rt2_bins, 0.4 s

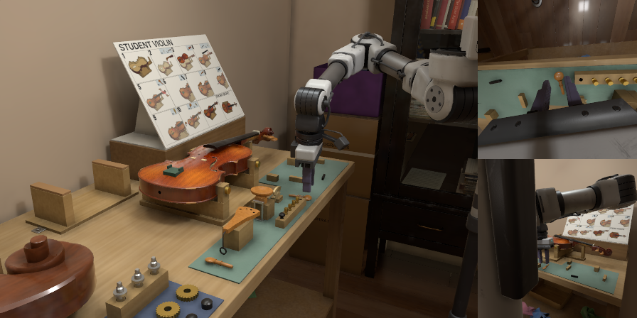R 554 42 35, 0 -12 -99, -2 99 -12, 28. Base. Camera 342 1081 464, 34 -88 -33, -93 -36 0

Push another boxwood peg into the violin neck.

0 128 128 104 128 128 128 191 128 128 128
